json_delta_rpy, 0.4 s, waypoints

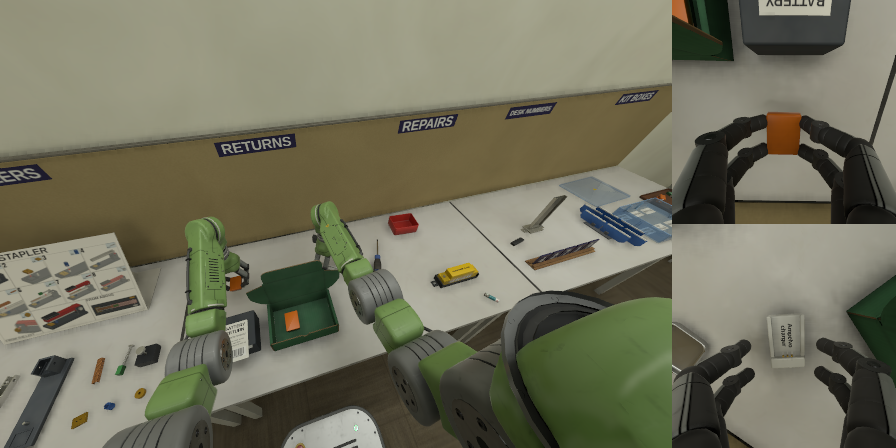R 622 -135 75, 1 0 -100, -79 61 -1, 72, tips 19 -44 146, 18 44 147, -18 44 146, -18 -44 146. L 603 200 113, 0 0 -100, 0 100 0, 31, tips 18 23 145, 18 -24 145, -18 -24 146, -18 23 145. Base. Camera 113 -22 810, 68 -20 -71, -28 -96 0

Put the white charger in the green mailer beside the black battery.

{"right": {"position": {"x": -6.5, "y": 0.1, "z": -52.9}, "rotation": {"roll": 0.0, "pitch": 0.1, "yaw": 1.3}, "thumb": {"thumb_x": 0.0, "thumb_y": -0.2, "thumb_z": 0.0}, "index": {"index_x": 0.0, "index_y": -0.1, "index_z": 0.0}, "ring": {"ring_x": 0.0, "ring_y": -0.3, "ring_z": 0.0}}, "left": {"position": {"x": 0.1, "y": 0.2, "z": 0.0}, "rotation": {"roll": 0.0, "pitch": 0.0, "yaw": -0.1}, "grip": 0.13, "thumb": {"thumb_x": 0.0, "thumb_y": -22.0, "thumb_z": -9.0}, "index": {"index_x": 0.0, "index_y": 32.1, "index_z": -13.1}, "middle": {"middle_x": 0.0, "middle_y": 32.1, "middle_z": -14.0}, "ring": {"ring_x": 0.0, "ring_y": -32.9, "ring_z": -15.0}}, "base": {"forward": 0.2, "left": -0.2, "turn_left": 0.0}}
